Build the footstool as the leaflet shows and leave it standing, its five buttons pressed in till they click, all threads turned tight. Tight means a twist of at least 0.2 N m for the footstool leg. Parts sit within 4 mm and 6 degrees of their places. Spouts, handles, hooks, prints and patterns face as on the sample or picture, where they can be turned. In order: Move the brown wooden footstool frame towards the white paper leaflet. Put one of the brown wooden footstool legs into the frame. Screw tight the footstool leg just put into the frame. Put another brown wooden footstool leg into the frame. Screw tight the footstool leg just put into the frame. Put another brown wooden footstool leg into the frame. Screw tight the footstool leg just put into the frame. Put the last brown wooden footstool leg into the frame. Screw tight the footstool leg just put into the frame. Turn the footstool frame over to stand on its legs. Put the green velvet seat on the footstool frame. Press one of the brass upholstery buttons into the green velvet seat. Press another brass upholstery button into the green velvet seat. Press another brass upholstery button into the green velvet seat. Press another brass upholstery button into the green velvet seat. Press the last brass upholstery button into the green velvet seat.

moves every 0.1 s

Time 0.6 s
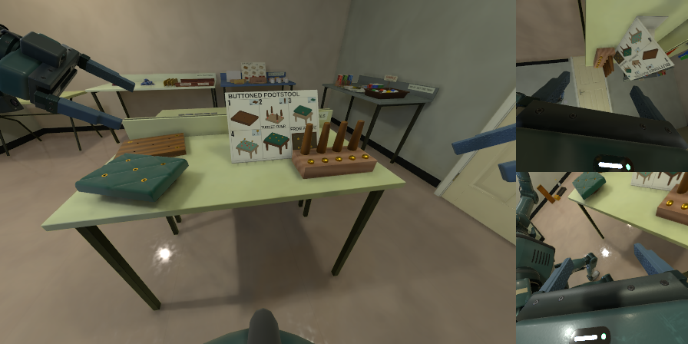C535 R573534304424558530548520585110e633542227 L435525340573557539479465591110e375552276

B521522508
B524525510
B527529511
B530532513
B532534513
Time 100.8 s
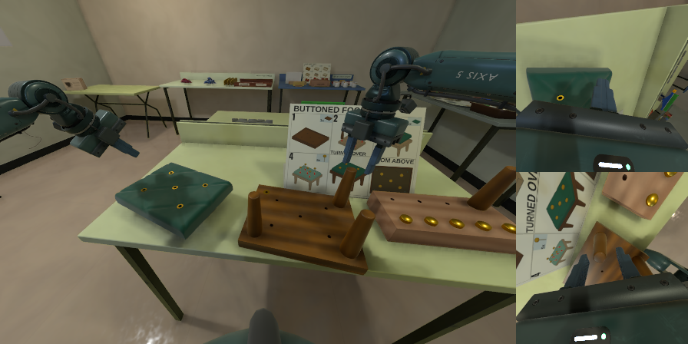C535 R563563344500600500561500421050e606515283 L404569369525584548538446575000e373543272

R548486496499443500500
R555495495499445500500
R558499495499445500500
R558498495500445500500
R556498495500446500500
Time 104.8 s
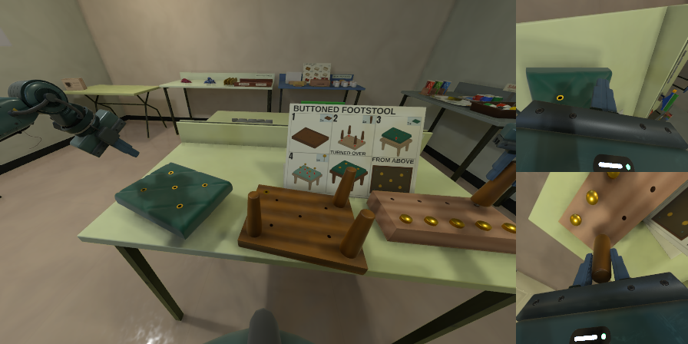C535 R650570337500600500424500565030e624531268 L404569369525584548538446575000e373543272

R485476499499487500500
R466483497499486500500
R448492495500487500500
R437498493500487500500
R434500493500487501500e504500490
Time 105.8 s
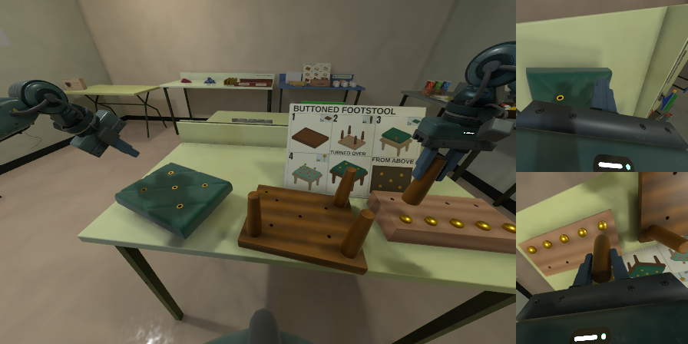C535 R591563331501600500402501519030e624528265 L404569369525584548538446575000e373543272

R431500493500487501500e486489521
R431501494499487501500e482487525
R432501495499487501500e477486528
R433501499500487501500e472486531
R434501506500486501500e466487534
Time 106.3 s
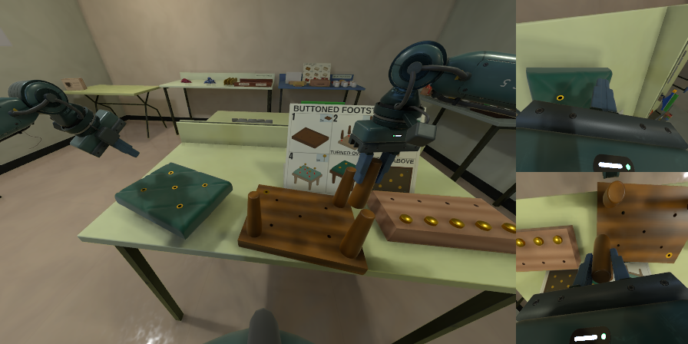C535 R556564329501600500400501495030e614521279 L404569369524584548538446575000e373543272

R438501517500486501500e459489537
R440502527500487500500e452493539
R442503534500487500500e447496537
R444504537500487501500e444500534
R449507536501487501500
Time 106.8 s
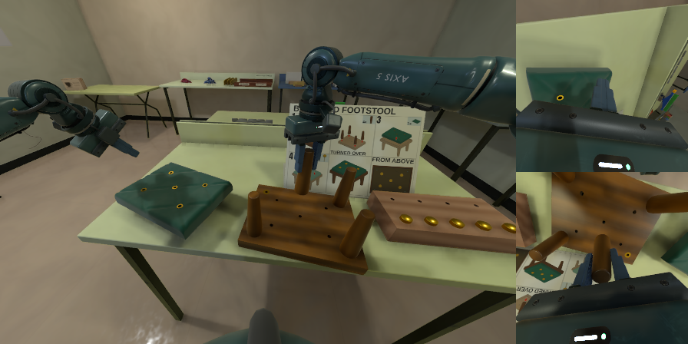C535 R525565344500600499404500471030e588518298 L404569369524584548538446575000e373543272

R453510533501487500500
R458515529501487500500
R464518526501487500500
R473516520501487501500
R481512514500487501500
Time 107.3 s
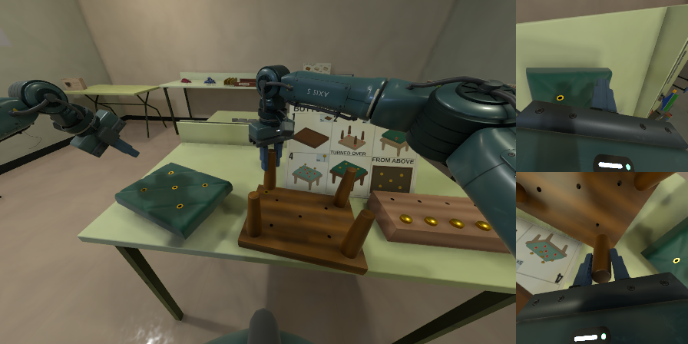C535 R507573357500600500414500449030e564524307 L404569369524584548538446575000e373543272

R491506508
R498503503501497500500
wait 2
R500499500
hold
R500501500
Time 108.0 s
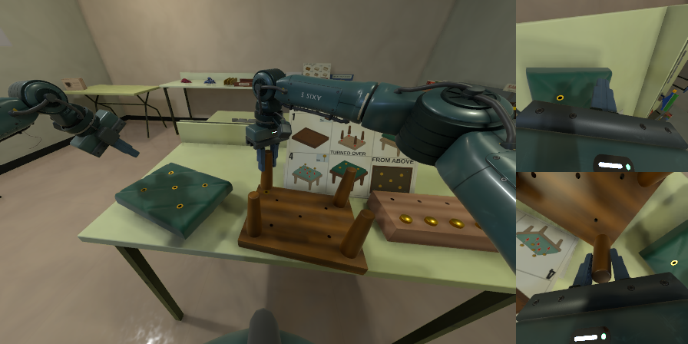C535 R505574358500600500417500445030e561525308 L404569369525584548538446575000e373543272

R500503500
R500505500
R501506500
R501506500
R500506500
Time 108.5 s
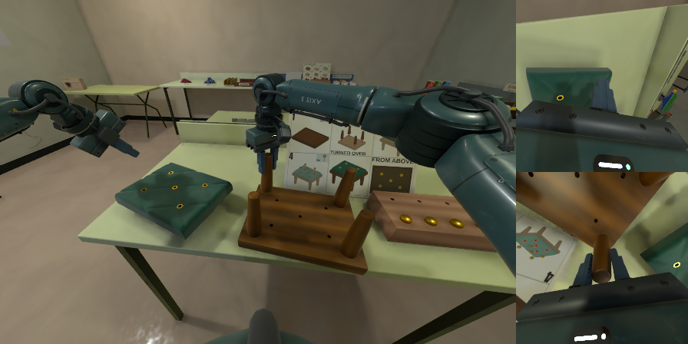C535 R505576358500600500417500445030e561526308 L404569369525584548538446575000e373543272

R500506500
R500506500
R500505500
R500503500
R500501500
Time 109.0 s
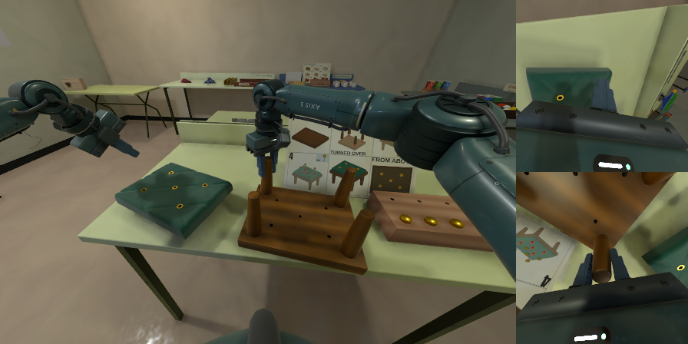C535 R505579358500600501417500445030e562528309 L404569369525584548538446575000e373543272

hold
hold
R500502500500523500500
R500502500500545500500e498495499
R500502500500555500500
R500502500500557500500
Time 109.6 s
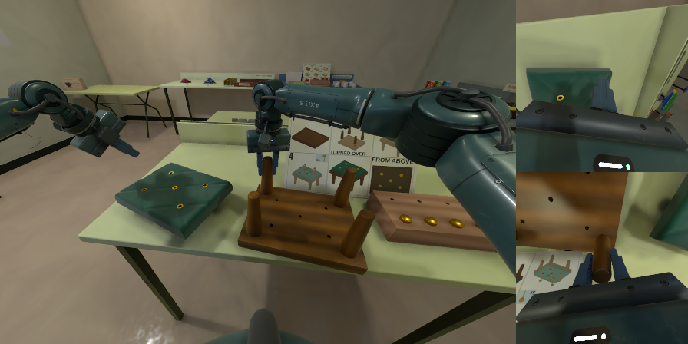C535 R505579358500600500400500502030e561526308 L404569369525584548538446575000e373543272

R500502499500557500500
R500502499500557500500
R500502499501556500500e499493498
R500502499501556500500
R499502499501556500500
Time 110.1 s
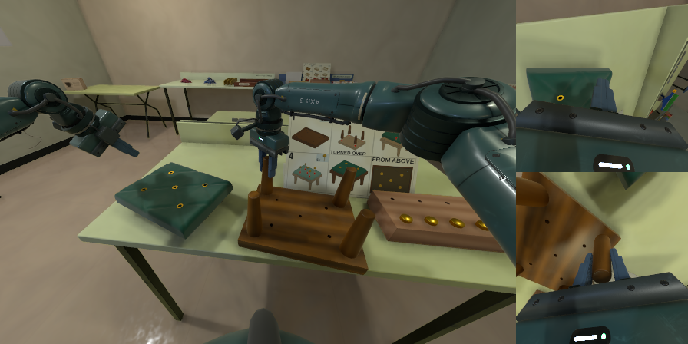C535 R505579358500600500450500586030e560523307 L404569369525584548538446575000e373543272

R499502500501556500500
R499502500501556500500e497492498
R499502500501556500500
R499502500501556500500
R499502500501556500500
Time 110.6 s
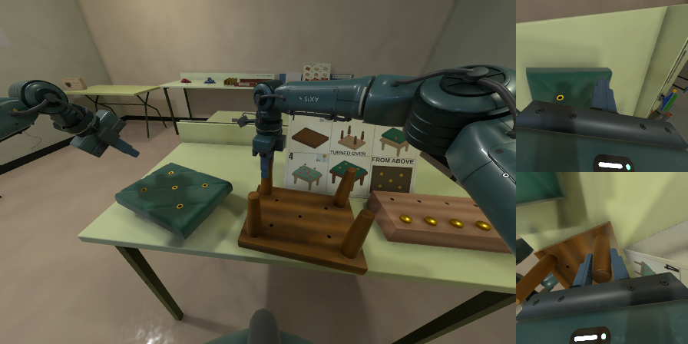C535 R505579358499600499537501593030e559520306 L404569369525584548538446575000e373543272

R499502500501556499500
R499502500501557499500e494490496
R499502501501556499500
R499502501501556499500
R499502501501556498500
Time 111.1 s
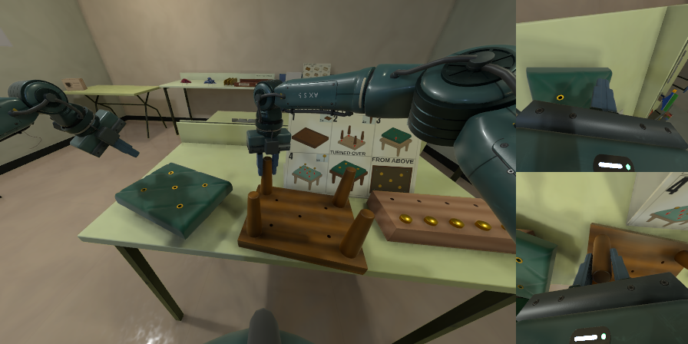C535 R505579358499600499598502518030e557516305 L404569369525584548538446575000e373543272

R499502501501556498500
R500502501501557498500
R500502501500556498500
R501502501500556498500
R501502501500556498500e494497498
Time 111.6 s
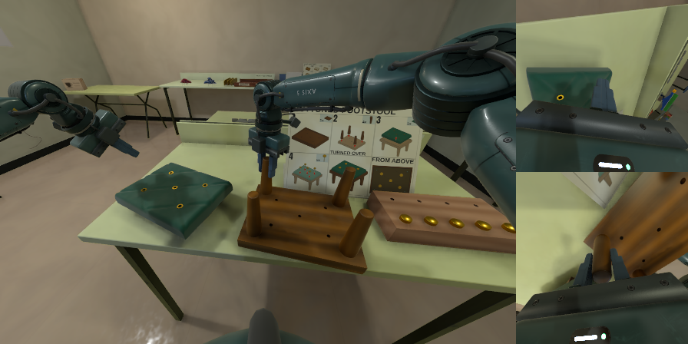C535 R505579358499600500567501426030e555512303 L404569369525584548538446575000e373543272

R501502501499557499500e498502501
R501502501499557499500
R501502500499557499500
R501502499499552499500
R501502500499533499500
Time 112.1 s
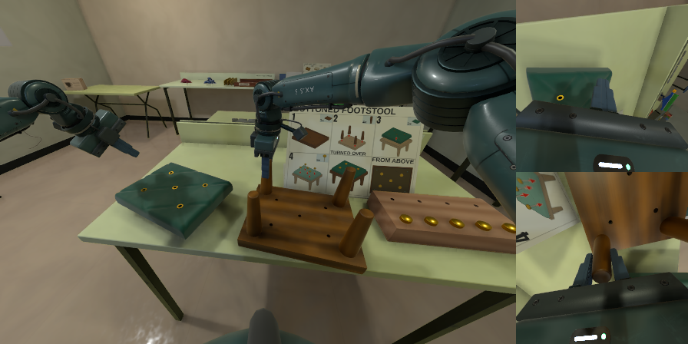C535 R505579358499600501474501403030e553510302 L404569369525584548538446575000e373543272

R501502500499513499500
hold
hold
R500500500500500500500
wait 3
R500500500500500500510
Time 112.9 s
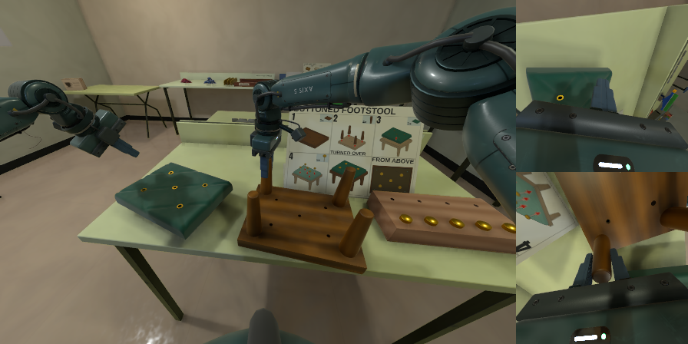C535 R505579358500600501463500407030e552510302 L404569369525584548538446575000e373543272

hold
hold
R500500500
R500500500500498500500
R501501500499483500500
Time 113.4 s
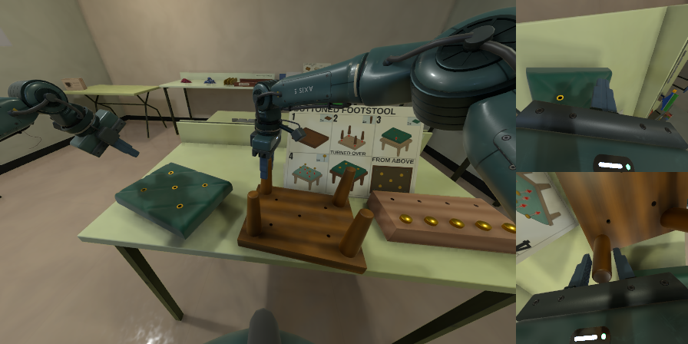C535 R505579358500600501464501407040e552510302 L404569369525584548538446575000e373543272

R501502499499463500500
R501502500499452500500
R500500500500449500500
R500500500500448500500
R500499500500448500500
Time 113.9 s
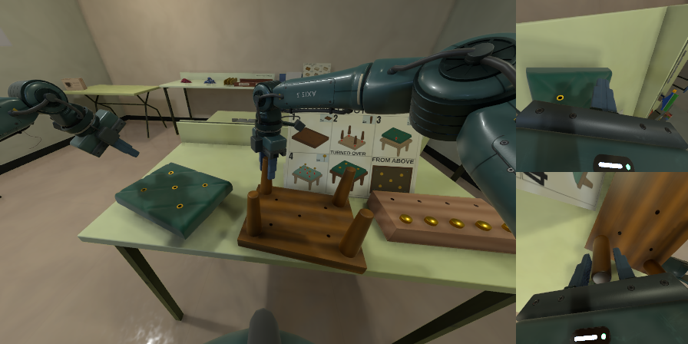C535 R505580358500600500551500414040e555514304 L404569369525584548538446575000e373543272

R500500500500449500500
R499500500500449500500
R500500500499448500500
R500500500499449500500
R500500500500449500500e502504502
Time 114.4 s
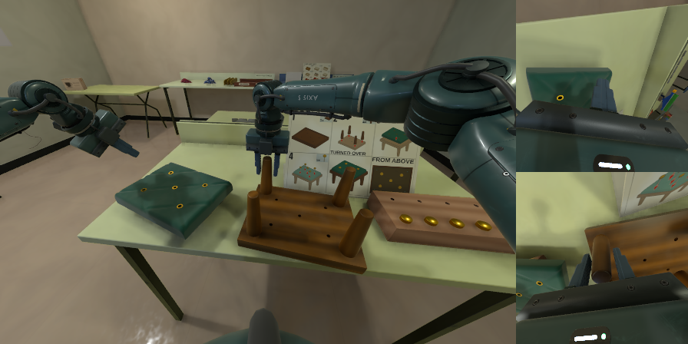C535 R505580358500600500599500489040e558518306 L404569369525584548538446575000e373543272

R500499499500449500500
R500499500500448500500
R500500500499448500500
R500500500499449500500
R500500500499448500500
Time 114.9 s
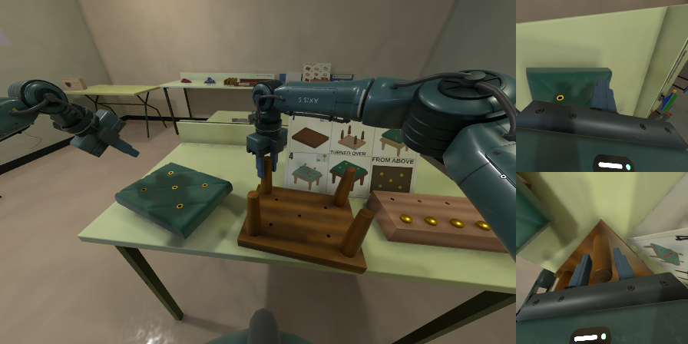C535 R505579358500600500568500573040e559521307 L404569369525584548538446575000e373543272

R500499500500449500500
R500499500500450501500
R500500500499465501500
R500501500499484500500
hold
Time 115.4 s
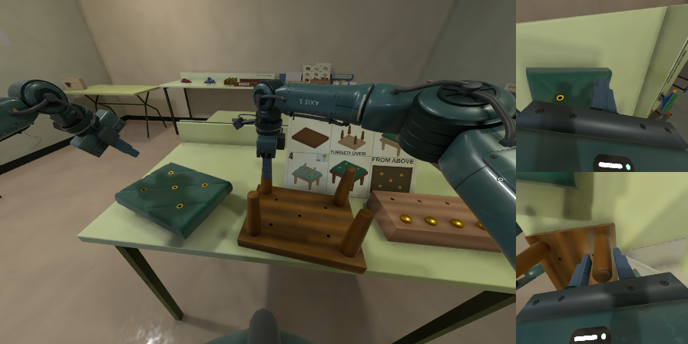C535 R505579358500600499514501599040e560524307 L404569369525584548538446575000e373543272

R499500499501500500460
hold
R500500500500501500500
R500500500
R500500500500502500500
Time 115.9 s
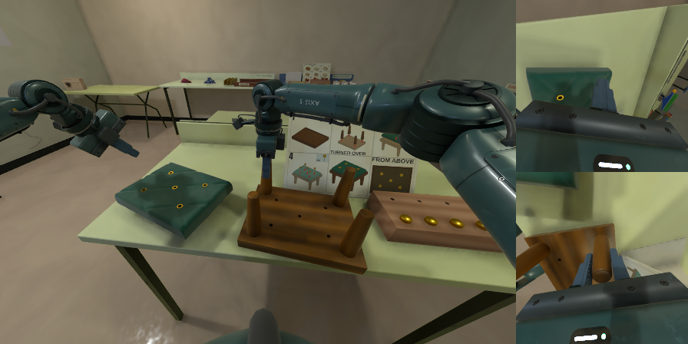C535 R505579358500600500515500599030e560524307 L404569369525584548538446575000e373543272

R500500500500518500500e499495498
R500501500500538500500
R500502500500551500500
R500503500500554500500
R500503500500554500500
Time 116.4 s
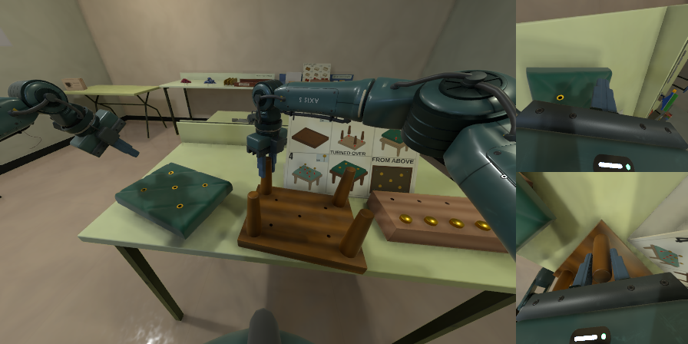C535 R505579358500600500578500562030e559521307 L404569369525584548538446575000e373543272

R501503500500554500500e496492498
R501503500500555499500
R501503500501554499500
R501503501501554499500
R501503501500554499500
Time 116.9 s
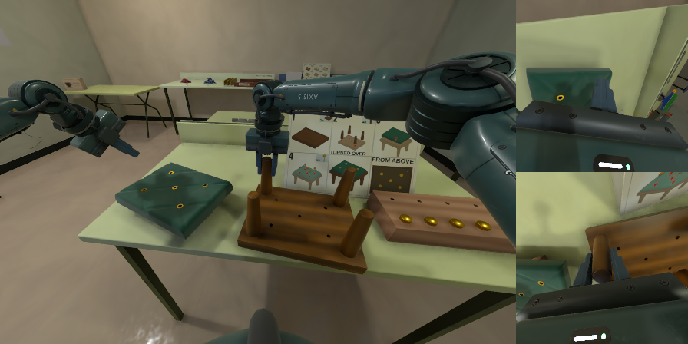C535 R505579358499600500598501478030e558517305 L404569369525584548538446575000e373543272

R501503501500554499500
R501503500500555499500
R502503500500554499500
R502503500500554499500e493491496
R502503500500554499500
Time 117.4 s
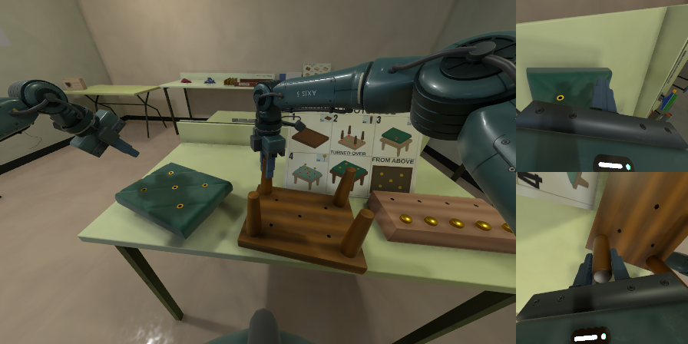C535 R505579358499600500527500404030e555514304 L404569369525584548538446575000e373543272

R501503500500555499500
R502503500500555499500
R502503500500553499500
R502503500500536499500
R501503500500516499500
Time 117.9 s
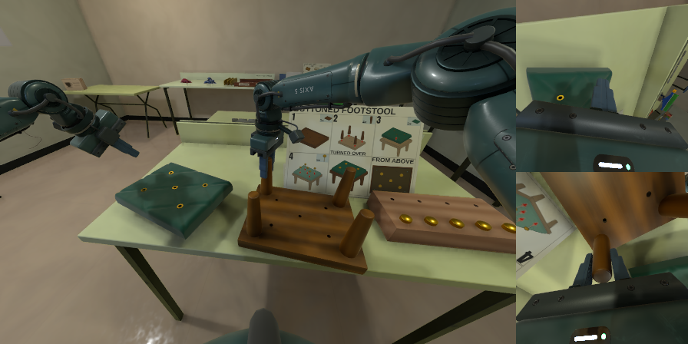C535 R505580358499600500448499414030e552510302 L404569369525584548538446575000e373543272

hold
hold
R500500500500500500500
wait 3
R500500500500500500510
hold
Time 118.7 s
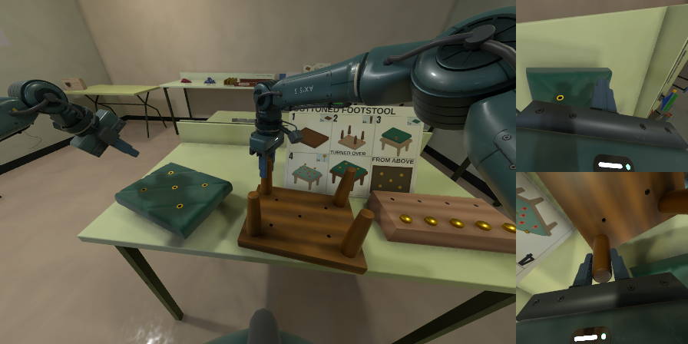C535 R505580358499600500447499415030e552510301 L404569369525584548538446575000e373543272

hold
hold
R500500500500499500500
R501501500500485499500
R501502500500464499500
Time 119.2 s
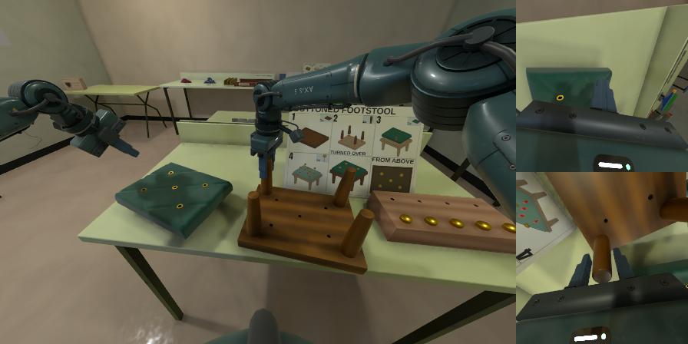C535 R505580358500600500460500408040e552510302 L404569369525584548538446575000e373543272

R500502500499451500500
R500501500499446500500
R500500500500446500500
R500500500500446500500
R500500500500446500500
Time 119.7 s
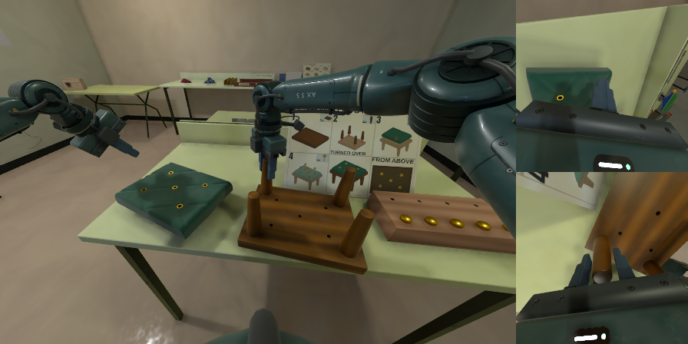C535 R505580358500600500553500415040e556515304 L404569369525584548538446575000e373543272

R500500500499446500500
R500499500499445500500
R500499500500446500500
R500500500500446501500e504503501
R500500499499446500500
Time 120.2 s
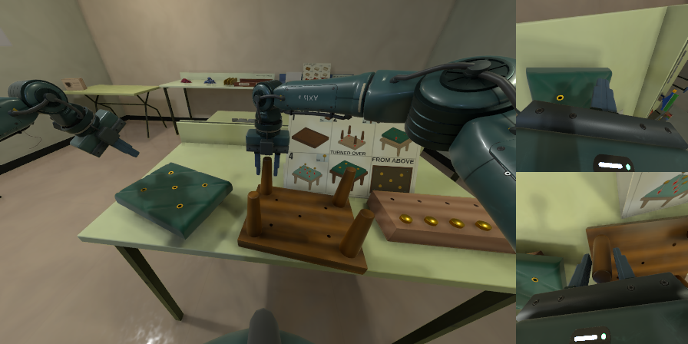C535 R505580358500600500600500497040e558518306 L404569369525584548538446575000e373543272

R500500500499446500500
R500500500500446500500
R500500500500446500500
R500500500499445500500
R500499500499446500500
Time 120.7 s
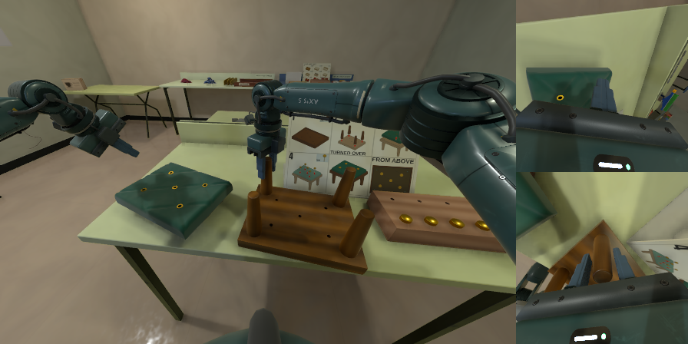C535 R505580358500600500557500582040e559522307 L404569369525584548538446575000e373543272

R500499500499446501500
R500500500500460501500
R500500500500481500500
hold
R499500500500499500460
